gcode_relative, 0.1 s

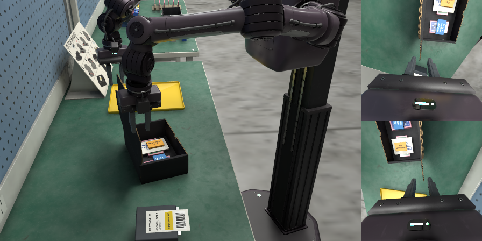R 609 -170 249, 1 9 -100, 100 0 1, 30. L 607 167 249, 2 -9 -100, -100 0 -2, 30. Base. Camera 792 1043 806, -28 -81 -52, -94 34 -1

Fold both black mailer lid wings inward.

T1 G91 G1 X-0.5 Y-0.2 Z-0.4
